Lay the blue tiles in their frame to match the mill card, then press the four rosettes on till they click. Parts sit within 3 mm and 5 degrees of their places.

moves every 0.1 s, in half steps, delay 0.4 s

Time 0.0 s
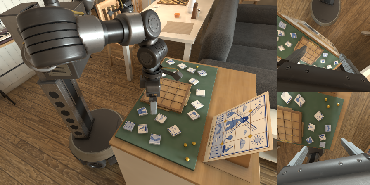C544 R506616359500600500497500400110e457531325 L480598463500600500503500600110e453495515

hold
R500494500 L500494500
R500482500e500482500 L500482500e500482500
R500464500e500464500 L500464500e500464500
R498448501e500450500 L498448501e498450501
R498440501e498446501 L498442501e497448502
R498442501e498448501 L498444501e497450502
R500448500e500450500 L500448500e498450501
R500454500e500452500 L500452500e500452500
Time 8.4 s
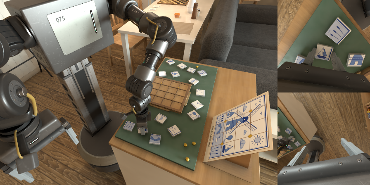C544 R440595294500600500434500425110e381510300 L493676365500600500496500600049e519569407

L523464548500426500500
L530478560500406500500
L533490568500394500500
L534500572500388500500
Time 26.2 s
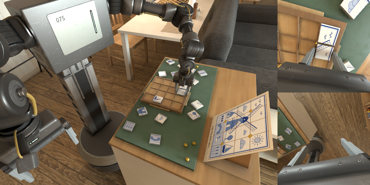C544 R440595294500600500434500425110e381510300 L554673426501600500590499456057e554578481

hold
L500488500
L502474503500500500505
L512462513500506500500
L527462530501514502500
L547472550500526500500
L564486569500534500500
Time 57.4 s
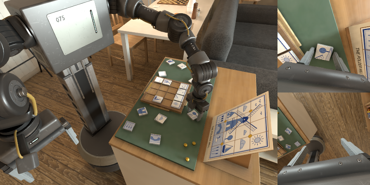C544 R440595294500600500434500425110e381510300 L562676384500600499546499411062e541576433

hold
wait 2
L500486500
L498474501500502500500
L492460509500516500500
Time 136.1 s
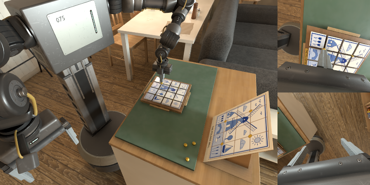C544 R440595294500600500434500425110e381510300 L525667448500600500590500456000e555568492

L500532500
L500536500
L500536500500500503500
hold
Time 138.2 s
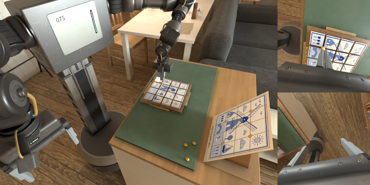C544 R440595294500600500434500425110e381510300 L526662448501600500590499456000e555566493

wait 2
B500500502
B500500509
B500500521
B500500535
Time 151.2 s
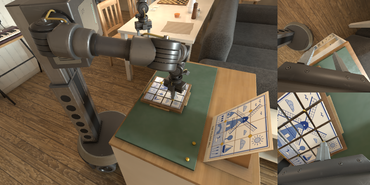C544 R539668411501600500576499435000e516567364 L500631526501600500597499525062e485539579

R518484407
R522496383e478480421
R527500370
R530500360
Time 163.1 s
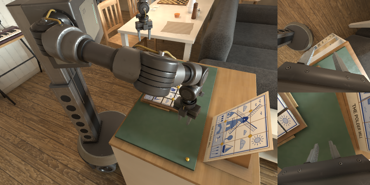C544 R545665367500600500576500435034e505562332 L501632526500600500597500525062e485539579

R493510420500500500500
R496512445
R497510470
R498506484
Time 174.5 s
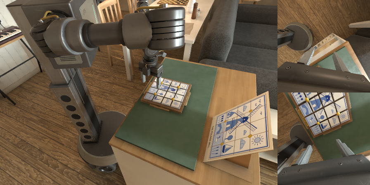C544 R506637408501600499580499440080e514542354 L501632526500600500597500525062e485540580

hold
hold
hold
hold
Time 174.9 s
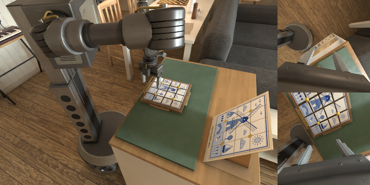C544 R506637408501600499580499440080e514542354 L501632526500600500597500525062e485540580

hold
hold
hold
hold
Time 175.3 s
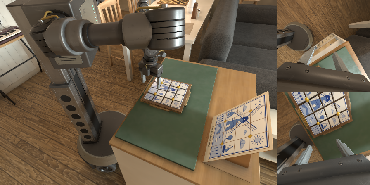C544 R506637408501600499580499440080e514542354 L501632526500600500597500525062e485540580

done
